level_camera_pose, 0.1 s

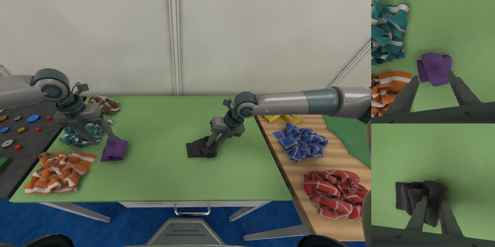R 123 549 355, -31 95 -1, 95 31 0, 28. L -341 466 331, 8 100 2, 99 -8 14, 70. Base. Head 0 48. Camera 1371, 0 75 67, 100 0 0
R531637339469595499595531500028 L415616333508600502599492514070 B500500500 E500500

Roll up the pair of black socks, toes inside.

R529637339469595499595531500022
